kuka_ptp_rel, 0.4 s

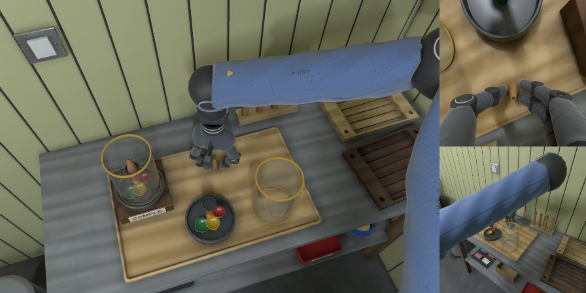R joints 6 112 -28 104 -65 16 102, 480 -809 42, -1 0 -100, 100 -2 -1, 23, tips 0 -23 176, 15 22 178, -15 22 178. Torso joints 572. Base. Camera 332 -295 982, 13 -51 -85, -97 -23 -1

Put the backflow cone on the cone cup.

PTP_REL {A1 -0.14, A2 -0.30, A3 -0.07, A4 -0.03, A5 0.16, A6 -0.33, A7 0.02}
GRIP(17.6)
SET_thumb({thumb_x 0.0, thumb_y 2.7, thumb_z -0.5})
SET_index({index_x 0.0, index_y -2.9, index_z -0.5})
SET_middle({middle_x 0.0, middle_y -3.4, middle_z -0.1})
